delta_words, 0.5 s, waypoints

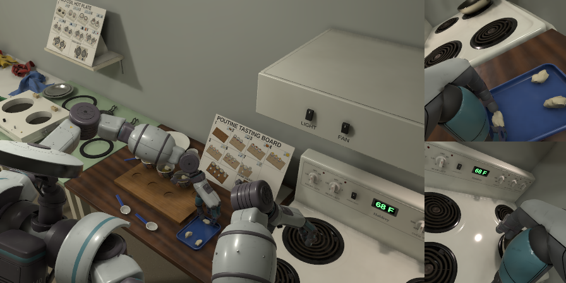R 200 921 784, 0 100 -1, 97 0 25, 119, tips 21 -14 152, 30 130 154, 6 130 155. L -31 1223 1163, -6 99 -9, -80 0 59, 14, tips 21 -34 153, 23 -83 155, 9 -54 90. Camera 1248, 0 58 81, 100 1 0

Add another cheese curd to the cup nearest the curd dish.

R right 0t500500500 L left 17 near 20 close 3t500498500i500502500m500500500
